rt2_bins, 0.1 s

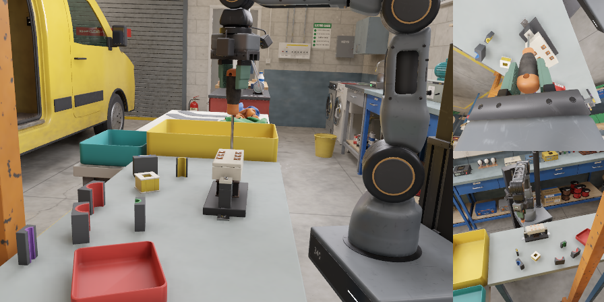R 364 -161 247, 0 0 -100, -71 70 0, 32. Base. Camera 535 723 298, -17 -96 -22, -98 17 4

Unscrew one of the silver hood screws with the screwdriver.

0 128 128 128 129 128 166 255 128 128 128
